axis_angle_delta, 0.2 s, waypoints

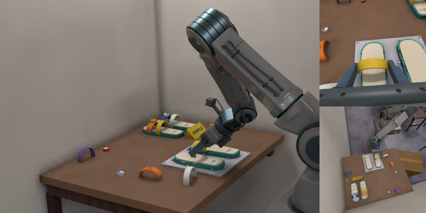R 534 -234 59, 72 -1 -70, -1 -100 1, 66. Base. Camera -275 1163 665, 54 -79 -27, -83 -55 -5

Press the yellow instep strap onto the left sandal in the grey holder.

position: 0.0 0.0 0.0; rotation: 0.88 -0.13 -0.46 0.1; gripper: 5.6
base: 0.0 0.0 0.0
